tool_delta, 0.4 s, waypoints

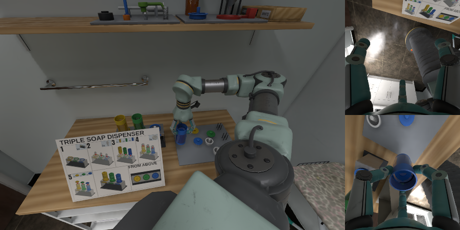R 45 489 445, -1 100 0, 12 0 -99, 48, tips 0 -31 146, 29 17 146, -27 16 146. L -401 210 69, 0 100 0, 65 0 76, 142, tips 0 82 147, 71 -41 147, -71 -41 147. Base. Head -50 41. Camera 693, 0 66 75, 100 0 0

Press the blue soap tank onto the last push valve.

R383402462500500500485t500532484i460475473m538477474 L501500500500500500500 B500500500 E500500
